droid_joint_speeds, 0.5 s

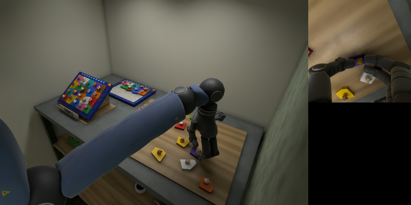R joints 4 13 40 95 26 -108 82, 495 -735 36, 0 0 -100, -84 -54 0, 20, tips 0 -22 158, 15 20 160, -15 20 160. Torso joints 925. Base. Camera -20 -671 563, 82 18 -54, 23 -97 2

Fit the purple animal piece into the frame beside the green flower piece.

[0.01, -0.02, 0.01, -0.04, 0.00, 0.05, -0.02, 0.87, 0.000, 0.000, 0.000, 0.000, 0.000, 0.000, 0.000, 0.000, 0.000, 0.000, 0.000, 0.000, 0.000]
